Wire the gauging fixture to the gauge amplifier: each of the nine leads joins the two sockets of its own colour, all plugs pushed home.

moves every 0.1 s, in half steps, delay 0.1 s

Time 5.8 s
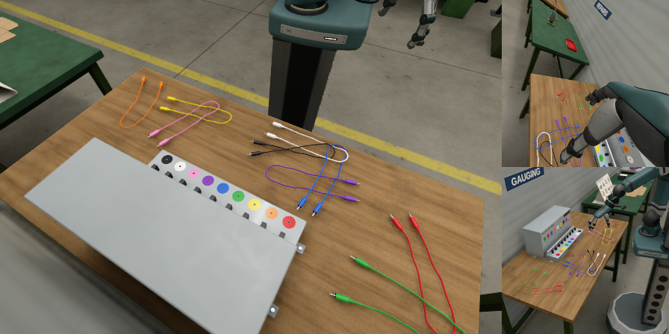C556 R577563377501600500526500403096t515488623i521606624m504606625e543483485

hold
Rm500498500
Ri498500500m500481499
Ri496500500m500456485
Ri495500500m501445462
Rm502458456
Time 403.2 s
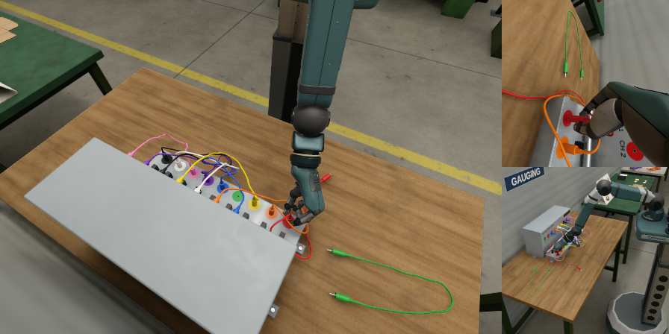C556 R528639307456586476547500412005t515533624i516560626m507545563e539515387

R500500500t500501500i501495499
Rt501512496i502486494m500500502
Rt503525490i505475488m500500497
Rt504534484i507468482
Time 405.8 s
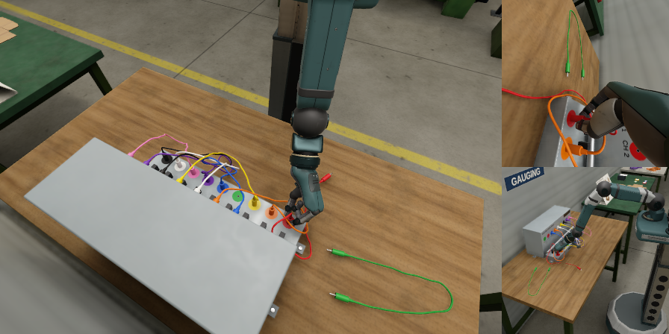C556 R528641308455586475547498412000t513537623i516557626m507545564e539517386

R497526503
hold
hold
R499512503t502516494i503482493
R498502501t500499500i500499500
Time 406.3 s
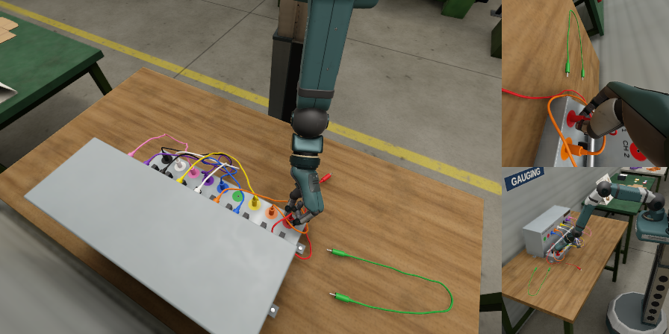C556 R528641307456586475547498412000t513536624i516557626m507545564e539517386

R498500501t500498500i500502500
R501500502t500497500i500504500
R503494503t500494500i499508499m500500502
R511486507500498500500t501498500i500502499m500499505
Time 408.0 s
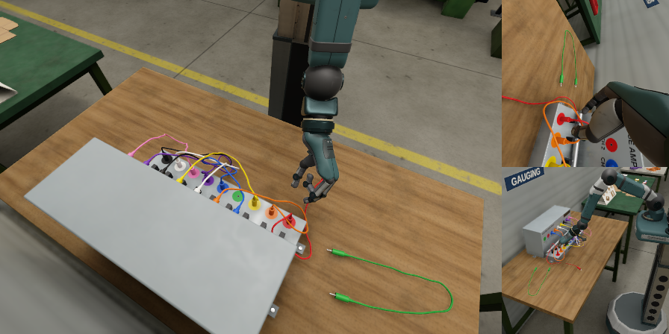C556 R533624317456586475549500413017t515525625i515570625m506544574e542498393

R511506515503502495500t501515496i501487497m500500498
R522512531503506491500t500506499i500496499m500500501
R532518542504508486500t501515496i502486496m500500498
R540524552505510484500t500499500i500499500m500500501
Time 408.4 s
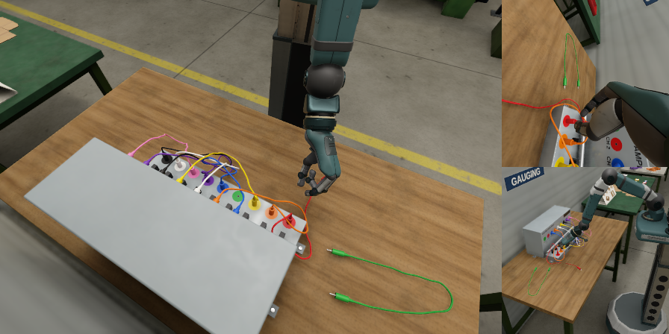C556 R537626322460589478547499412004t516534623i516562624m506543573e543497393

R544526560507510483500t501508497i501490497m500500498
R547528563507510483500t499490503i498508503m500500502
R550528564507512481500
R546530559509512481500t499490503
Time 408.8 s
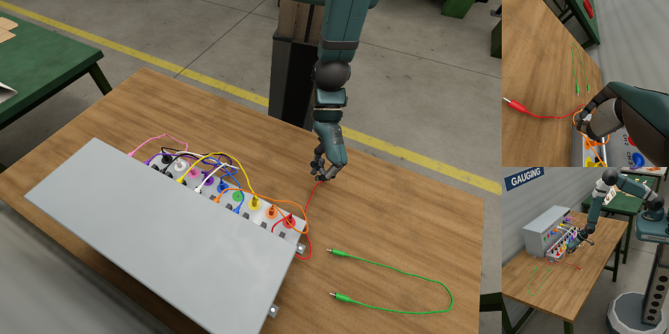C556 R546632334470594484540498408001t516535623i516559624m506543573e547497393

R540534552509512482500
R530540541509514482500
R522544529508516485500i500501500
R513540515507514487500
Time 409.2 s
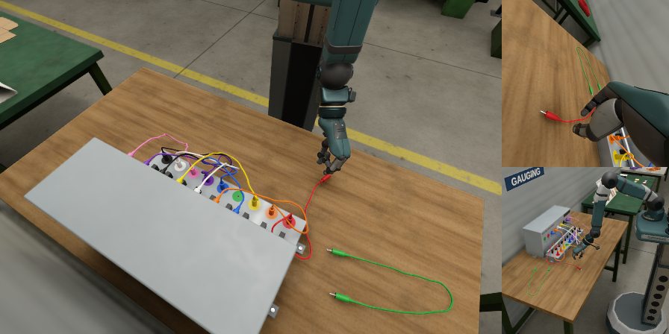C556 R554639344481598493530499405010t515529624i515564625m506543575e551500392

R506534505505512490500
R501522502503508495500
R500510500501504497500
R500502500
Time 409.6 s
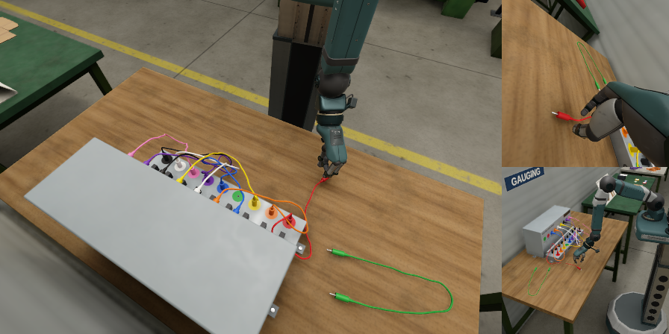C556 R555645346486599497523500403011t515528624i515565625m506543575e551506389

hold
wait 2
R503504501497494503500i500501500
R509506501496486508500
R513510502495480512500
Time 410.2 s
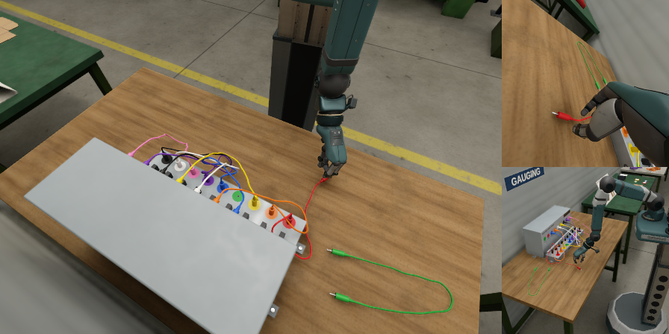C556 R555646346486599496524500403011t515528624i515565625m506543575e551506389

R515512502494476514500
R518514503493474517500
R518514503491472518500
R517516501491474518500
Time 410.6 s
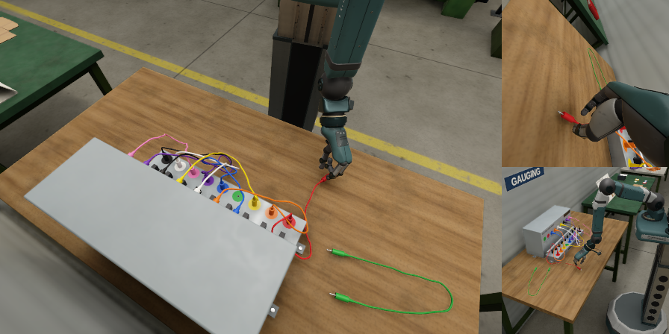C556 R558648346477597489540499408011t515528624i515565625m506543575e554509388

R515518502493476517500
R511522503494480514500
R505526503495484510500
R503524501495492506500
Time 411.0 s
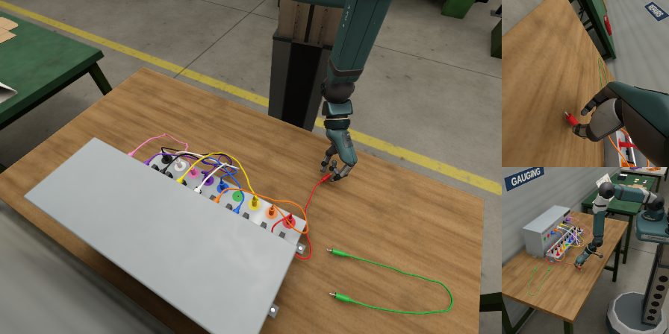C556 R560652346468593479555500416011t515528624i515565625m506543575e557514387

R501520502
hold
hold
hold
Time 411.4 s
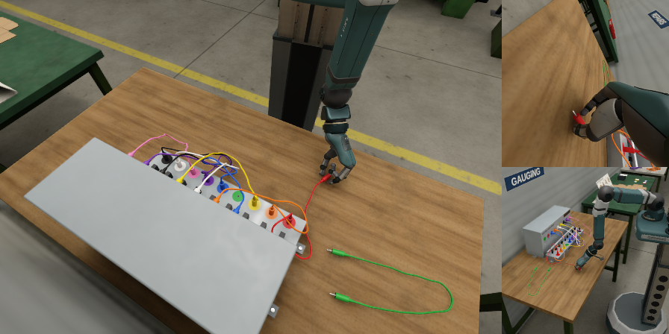C556 R561655346467591476558500419011t515528624i515565625m506543575e558518386

R500502500t500505500i500495500
hold
Rt500506500i500495500
Rt501505500i501494500
Rt501505500i501494500
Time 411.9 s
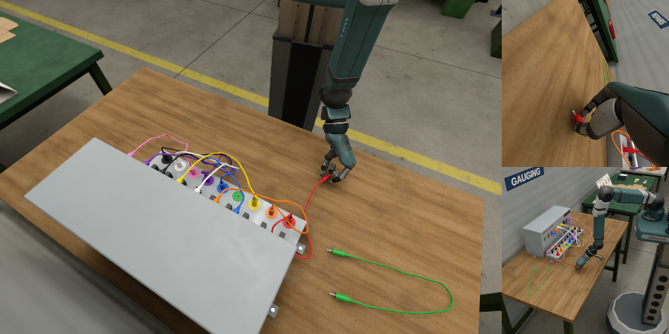C556 R561655346467591476558500419005t514532625i515562626m506543575e558518386

Rt501505500i501493500
Rt500501500i500496499
Rt501503499i501494498m500500498
R499504498505506496500i501495498m500500497
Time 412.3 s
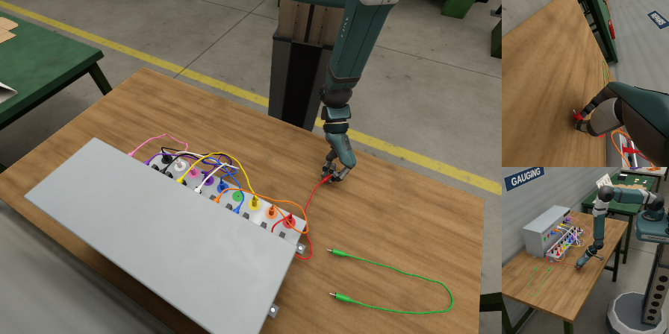C556 R561655346467591476558499419001t515535625i515560627m506543575e558518386

R501504489510516486500
R502504485512526479500m500500498
R500504481514530477500
R500504481512532477500
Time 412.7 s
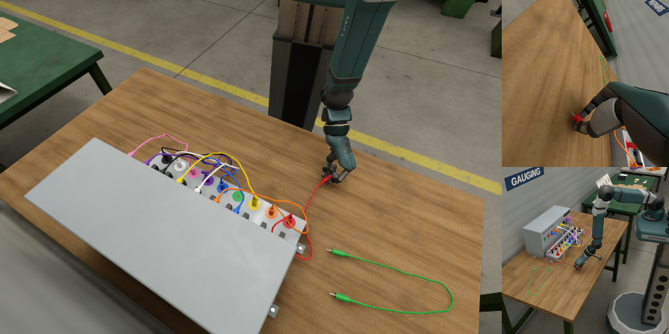C556 R561655345472595484550500413002t514533625i516557625m506544572e557517386

R500504481509532476500
R501504483507534477500
R502506485507534477500
R502506485505534475500
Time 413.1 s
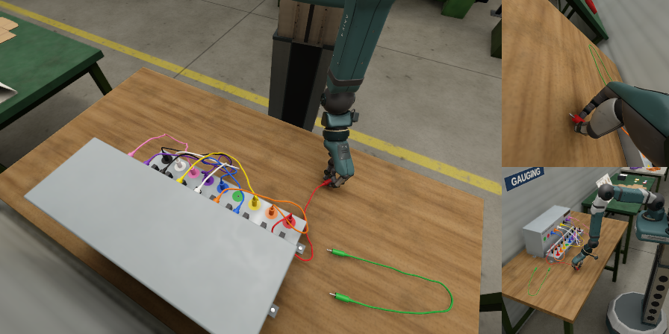C556 R562655342486599496529500404003t513532625i516556625m506544571e556516386

R500506487503534476500
R501506489501534477500
R501506489501534477500i500499500m500500499
R499506490498534475500
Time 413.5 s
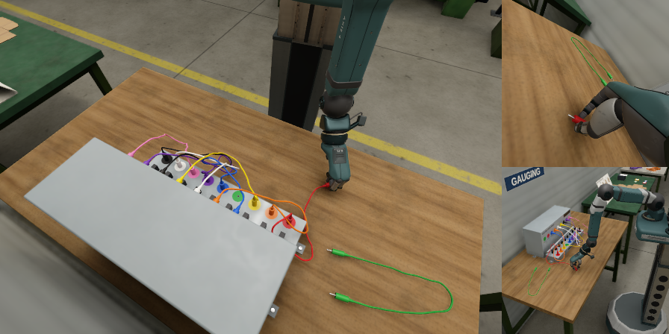C556 R562655340502600500506500400003t513532625i516557625m506544571e554516386

R498506492497534476500
R498506494497532476500t503505499i500498499
R498506494494532475500
R500506494494532475500
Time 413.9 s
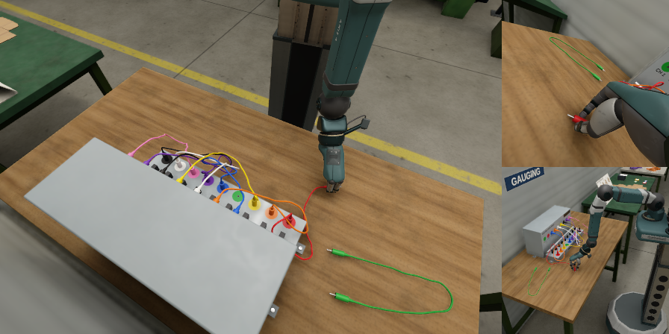C556 R563655338518598496483500401002t514534625i516558626m506544570e553518386

R500508494492532473500
R498508494490530474500
R499508496488528475500
R499508496487528473500
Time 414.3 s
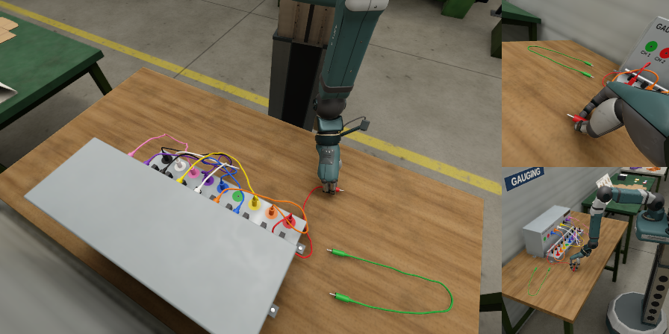C556 R563655336534593486462499408002t515534625i516559626m506544570e552521385

R499510498485528471500
R497510499483526472500
R498510501481524473500
R498510501481522473500
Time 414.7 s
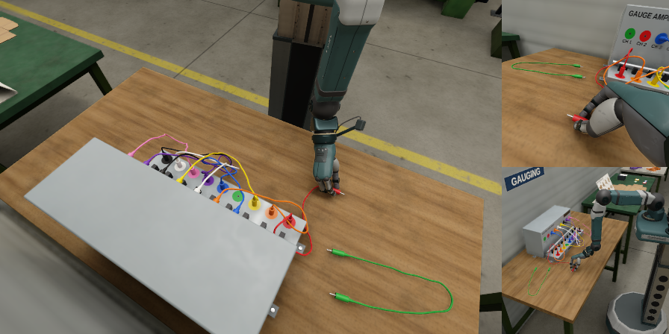C556 R563655335547583469445499416002t516535625i516559626m506544570e552526384

R498510501478520471500
R498510501476518472500
R499510503474516472500
R499510503480512477500
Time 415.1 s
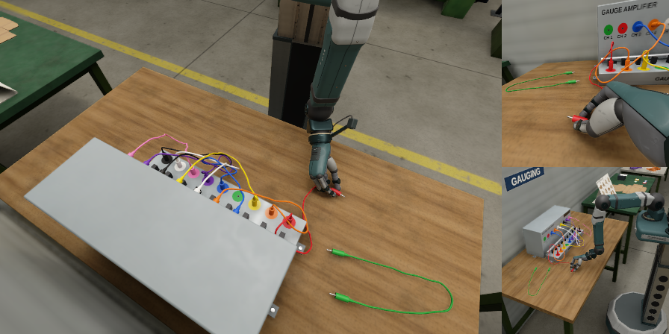C556 R564656335555569453435500424002t516535625i516559626m506544570e552535384

hold
R500504500497502497500t499504499
hold
hold
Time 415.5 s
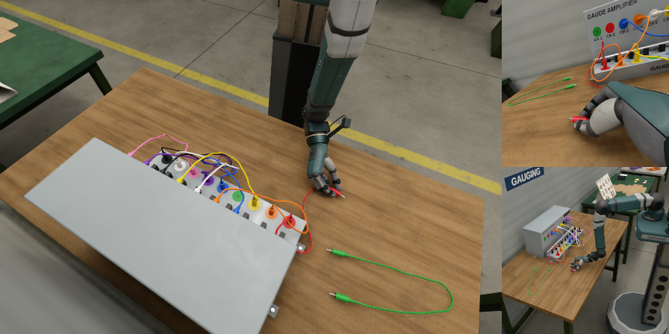C556 R564656335559556442430499429002t516535625i516559626m506544570e552541384

Rt499508497i501493498
R499502498t499512496i502489497m500500498
R499494496t499515495i502486495m500500497
R498482492m500500497
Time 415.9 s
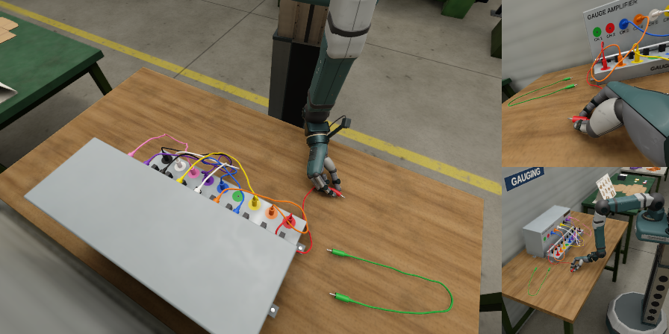C556 R564656335559556442430499429001t516535624i516558626m506544570e552541384

R498468486m500500497
R498456482t501510497i501491497m500500497
R498448480499502498500t502506498i501495498m500500497
R498442480501502497500t502507498m500501498
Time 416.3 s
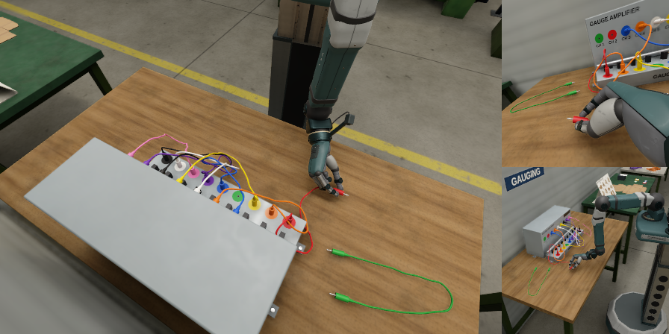C556 R563649332559556441430499429001t514535624i516558626m506544566e552535384

R498440480503502495500i501494498
R498442480504504492500
R494442481507508487500
R490440480509512482500
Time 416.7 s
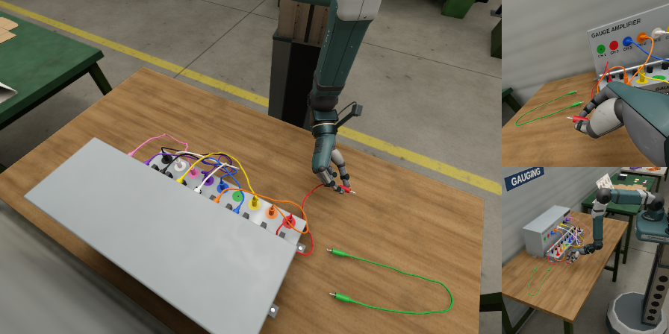C556 R563637328559555441428504431002t515535624i516559626m506545564e551523385

R484440482512516477500
R479442486514518477500
R474440489514520477500
R470440491512520477500
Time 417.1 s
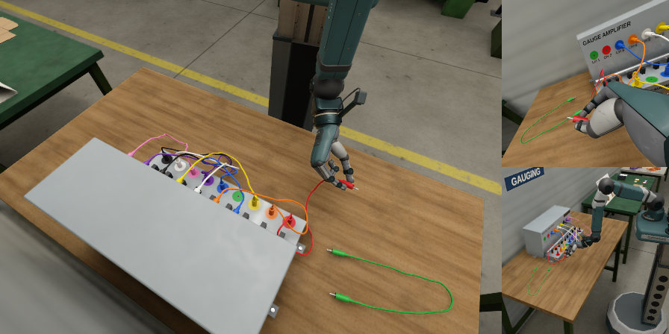C556 R559624324561551439422521441002t515535624i516559626m506545564e549509388

R468440491512522477500
R467442489512522477500
R463450489512524477500
R458458488512524477500
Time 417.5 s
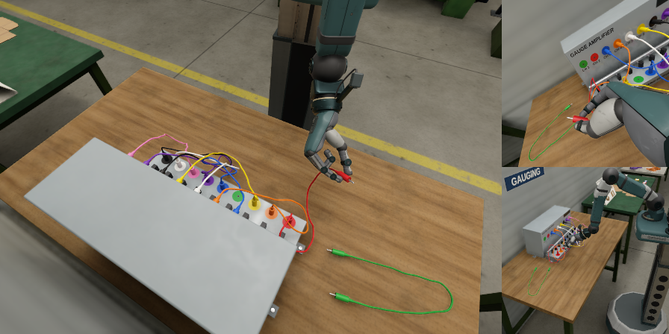C556 R553612322559546433419539456002t515535624i516559626m506545564e546496394

R449472485512526477500
R444484482512528477500
R437494480510528478500
R435498481510530480500
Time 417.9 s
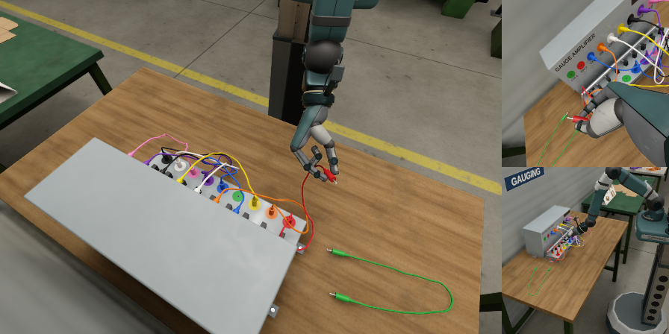C556 R542607318552542426420555475002t515535624i516559626m506545564e542489398

R433500481510530480500
R433500481510530480500t502508498i501493498m500499501
R435500479508532479500t502507498
R435500479508532479500t502508498i501492498
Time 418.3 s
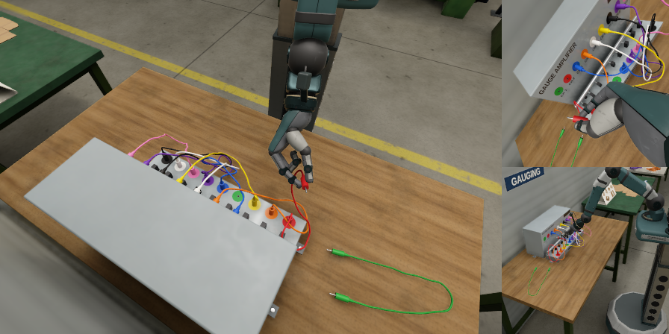C556 R529607314542541419427568496001t515536624i516559626m506544565e537489399

R436504478509530481500t501509497i501491497m500501499
R440508477509528481500t502511497i502489497m500501498
R450518476509528481500t502512496i502488496
R460528473509526482500t502511497i502490497
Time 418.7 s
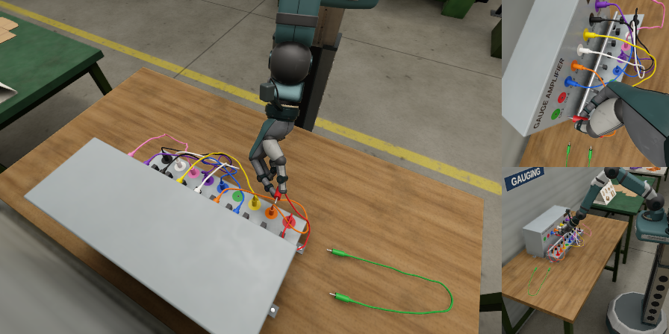C556 R516608309530540413438577515001t515536624i516559626m507545564e532491398

R470536472508522485500t502512496i502488496m500500499
R478540471505516488500t501510497i501490497
R485534478504512492500t501506498i500494498
R489524485m500500501
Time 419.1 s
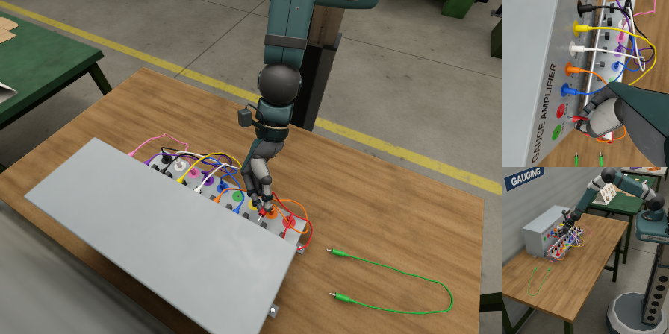C556 R511616303521542412450582527001t515536624i516559626m507545563e529499394

R493512492i501493498
R497504497500502500500m500499502
hold
hold
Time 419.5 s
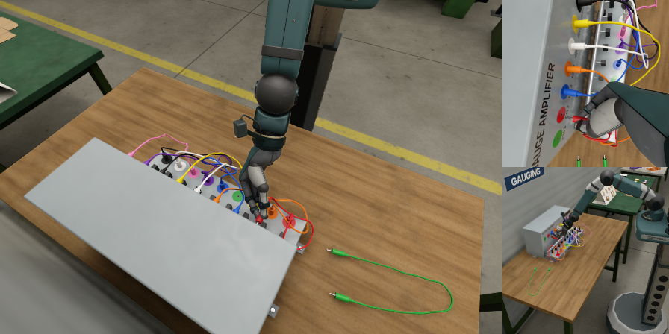C556 R509618301520542412452583528001t515536624i516559626m507544564e529503393

hold
R495500491506502498500
R489498485511504494500
R489496485
R493496490504502499500t500505499m500500501
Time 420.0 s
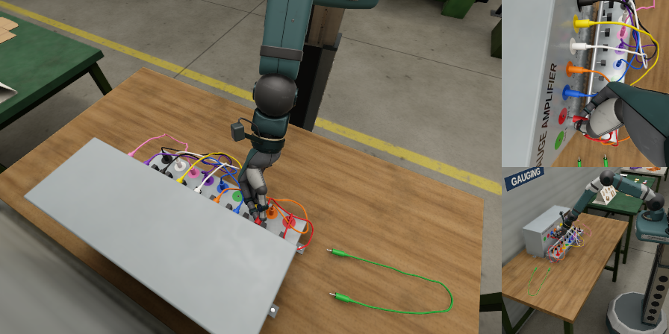C556 R508618300520545413453582532001t515536624i516559626m507544565e528504392

R495498491t500506498i501491497
R497500490t501508498i502490497m500501500
Rt501509497i502489496m500501498
R499500496t501511497i502489496
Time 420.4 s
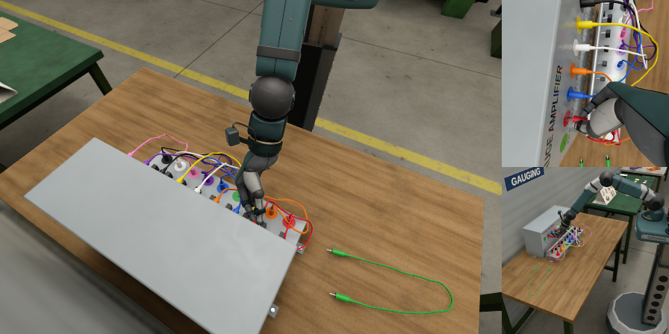C556 R507618298519546414454582534001t515535624i516558626m507544565e528505392

Rt501512496i502488496
Ri502487496m500500499
Rt501514495i502486495
R500500494t502514495
